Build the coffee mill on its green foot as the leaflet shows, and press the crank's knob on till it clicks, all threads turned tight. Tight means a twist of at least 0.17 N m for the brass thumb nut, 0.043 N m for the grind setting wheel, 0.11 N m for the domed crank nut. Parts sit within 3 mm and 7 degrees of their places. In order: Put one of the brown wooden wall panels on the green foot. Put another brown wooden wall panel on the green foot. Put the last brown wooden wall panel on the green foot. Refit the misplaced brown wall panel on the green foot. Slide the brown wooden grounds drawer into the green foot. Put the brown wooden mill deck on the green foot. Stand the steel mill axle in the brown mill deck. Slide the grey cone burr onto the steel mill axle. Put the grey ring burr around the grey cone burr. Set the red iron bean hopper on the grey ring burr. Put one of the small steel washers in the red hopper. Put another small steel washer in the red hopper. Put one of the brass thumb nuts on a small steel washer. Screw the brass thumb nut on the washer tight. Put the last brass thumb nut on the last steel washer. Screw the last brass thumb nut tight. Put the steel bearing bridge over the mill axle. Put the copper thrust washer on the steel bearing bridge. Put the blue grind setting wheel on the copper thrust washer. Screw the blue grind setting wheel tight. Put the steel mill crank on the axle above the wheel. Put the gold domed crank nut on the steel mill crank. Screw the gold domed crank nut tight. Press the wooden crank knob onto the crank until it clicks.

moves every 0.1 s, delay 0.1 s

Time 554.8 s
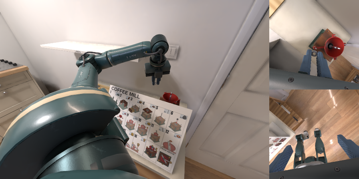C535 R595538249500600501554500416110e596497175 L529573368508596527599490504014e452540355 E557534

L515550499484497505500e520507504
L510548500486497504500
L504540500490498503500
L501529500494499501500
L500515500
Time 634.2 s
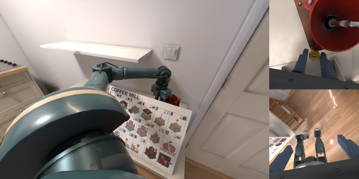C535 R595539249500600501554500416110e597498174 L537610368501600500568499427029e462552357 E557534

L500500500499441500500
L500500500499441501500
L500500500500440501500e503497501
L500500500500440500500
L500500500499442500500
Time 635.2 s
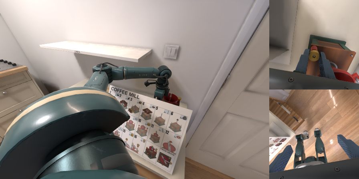C535 R595538249500600501554500416110e596497175 L537609368500600501543499590024e462552357 E557534

hold
hold
L500500500500519501500
L500500500500538501500
L500500500500550500500
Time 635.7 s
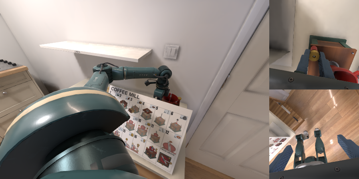C535 R595538249500600500554500416110e596497175 L537609368500600501558500581022e463552357 E557534

L500500500500556500500
L500500500501559500500
L500500500501560500500e499497500
L500500500501560500500
L500500500501559500500
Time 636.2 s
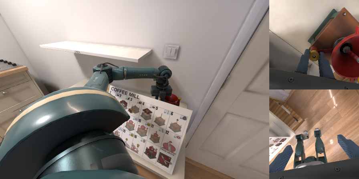C535 R595539249500600501554500416110e596498174 L537609368500600500600500491022e463552357 E557534

L499500500501559500500
L499500500501559500500
L499500500501559500500
L499500500501560500500e498497500
L499500500501560500500
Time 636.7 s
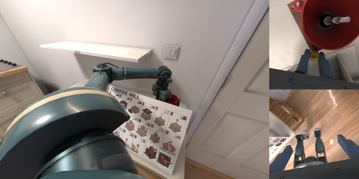C535 R595539249500600500554500416110e597497174 L537609368500600500537500407022e463552357 E557534

L499500500501559500500
L499500500501559500500
L499500500501559500500
L499500500501559500500
L499500500501560500500e499498500
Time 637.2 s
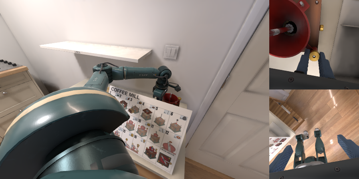C535 R595539249500600500554500416110e597498174 L537610368500600499435500424022e462552357 E557534

L499500501501560500500
L499500501501559500500
L499500501501559499500
L499500501501559499500
L499501501501559499500e499497500
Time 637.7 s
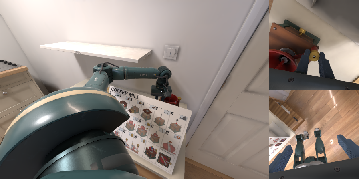C535 R595539249500600501554500416110e597498175 L537610368500600499403500524022e463552357 E557534

L500501501501559500500
L500501501501554500500
L500501501501546500510
L500501500501527500507
L500500500500510500500
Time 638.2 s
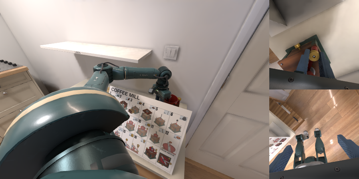C535 R595539249500600501554500416110e597498174 L537610368499600500463500593028e463551357 E557534

hold
hold
L500500500
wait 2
L500500500501481500500
L500500500501461500500
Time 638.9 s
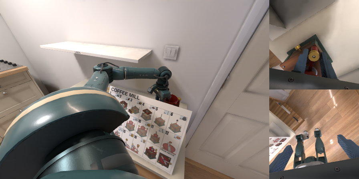C535 R595539249500600501554500416110e597498174 L537610368499600499463500593029e463551357 E557534

L500500500500449500500
L500500500499444500500e502498501
L500500500499442500500
L500500500500441500500
L500500500499441500500
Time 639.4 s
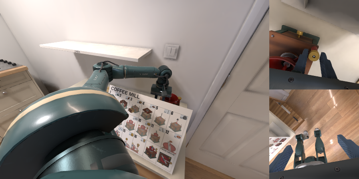C535 R595538249500600501554500416110e596497175 L537609368499600500402500521029e463550357 E557534

L500500500499441500500
L500500500499440500500
L500500500499440500500
L500500500499441501500
L500500500499441501500e500498500
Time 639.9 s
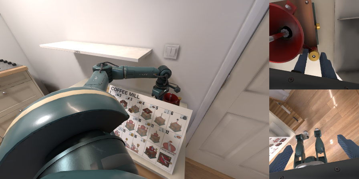C535 R595538249500600501554500416110e596497175 L537609368500600499437499423029e463551357 E557534

L501500500500441500500
L500500500500441500500
L500500500499441500500
L500500500499440500500
L500500500500440500500
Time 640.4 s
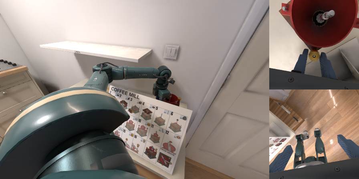C535 R595539249500600500554500416110e597497174 L537609368501600499540499408029e462551357 E557534

L500500500500441500500
L500500500499441500500e499498500
L500500500499441500500
L500500500499441500500
L500500500499441501500
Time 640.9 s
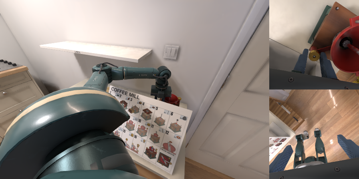C535 R595539249500600501554500416110e597497174 L537610368501600500600499494029e462552357 E557534

L500500500499441501500
L500500500499442500500
L500500500500446500500e499499500
L500500500500454500471
L500500500500473500500
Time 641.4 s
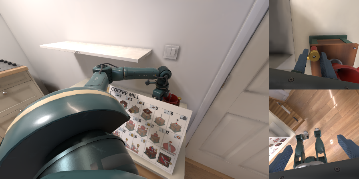C535 R595539249500600500554500416110e597497174 L537610368500600501556499583029e462552357 E557534

L500501500499490500500
hold
hold
hold
L500501500500519501500
L500501500500539501500
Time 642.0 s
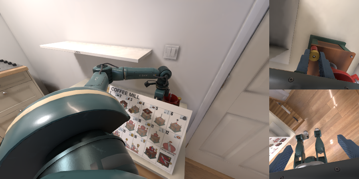C535 R595539249500600501554500416110e597497175 L537610368500600501542499591022e463552357 E557534

L500501500500551500500
L500501500500556500500
L500501500501558500500e498497500
L500501500501559500500
L500501500501560500500
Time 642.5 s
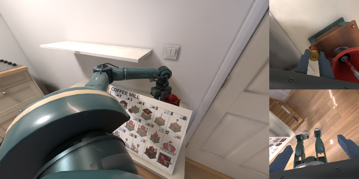C535 R595539249500600501554500416110e597497174 L537610368500600500597500523022e463552357 E557534

L500501500501560500500
L500501500501559499500
L500501500501559499500
L500501500501559500500
L499501500500559500500e498497500
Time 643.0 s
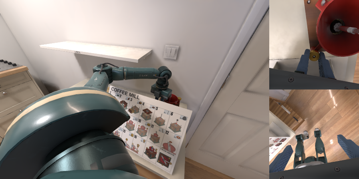C535 R595539249500600501554500416110e597498175 L537610368500600500565500424022e463552357 E557534

L499501500500560500500
L499501500501560500500
L499501500501559500500
L499501500501559500500
L499501500501559500500
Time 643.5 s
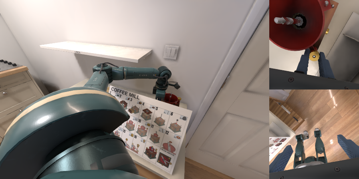C535 R595539249500600501554500416110e597498174 L537610368500600500462500408022e462552357 E557534

L499501500501559500500
L499501500501559500500e499497500
L500501500501560500500
L499501500501560500500
L499501500501559500500
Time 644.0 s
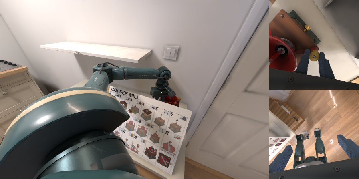C535 R595539249500600501554500416110e597498174 L537611368500600499400500492022e463552357 E557534

L499501500501559500500
L500501500501558500500
L500501500500554500500
L500501500500546500510
L500501500500528500507e501495501
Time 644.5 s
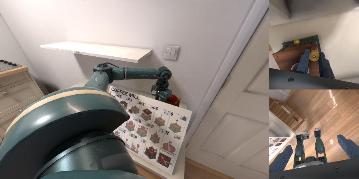C535 R595539249500600501554500416110e597498174 L537611368500600500444500583022e463552357 E557534

hold
hold
hold
hold
hold
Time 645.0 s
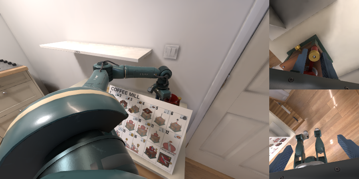C535 R595538249500600501554500416110e596497175 L537610368499600499466500594032e463549357 E557534

hold
hold
hold
L499500500501481500500
L499499500501462500500
L500499500500450500500
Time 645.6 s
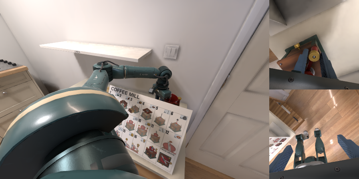C535 R595538249500600500554500416110e596497175 L537610368499600500449499586029e463550357 E557534

L500500500499444500500
L500500500499441500500
L500500500499441501500
L500500500499441501500
L500500500500440500500
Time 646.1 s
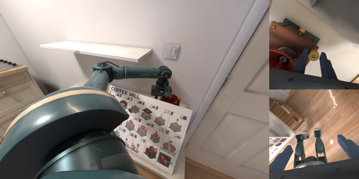C535 R595538249500600501554500416110e597497175 L537609368499600499400499500029e463551357 E557534

L500500500500440500500
L500500500499441500500e499498500
L501500500499441500500
L500500500500441500500
L500501500500441500500
